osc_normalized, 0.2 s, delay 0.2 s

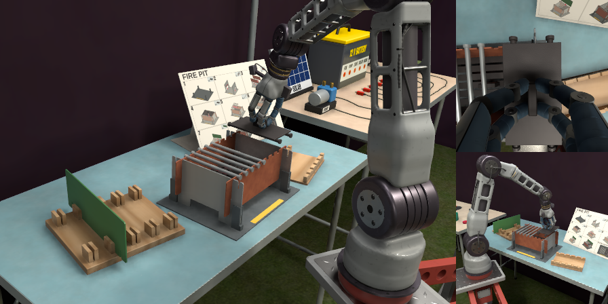R 355 -505 208, 13 -25 -96, -88 -47 0, 5, tips 18 -10 146, 18 11 146, -18 11 146, -18 -10 146. Base. Camera 972 585 681, -39 -82 -42, -91 41 6

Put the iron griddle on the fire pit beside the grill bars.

[0.044, 0.018, -0.063, -0.003, -0.003, 0.004, 1.00, 0.000, 0.000, 0.000, 0.000, 0.000, 0.000, 0.000, 0.000, 0.000, 0.000, 0.000, 0.000, 0.000, 0.000, 0.000]
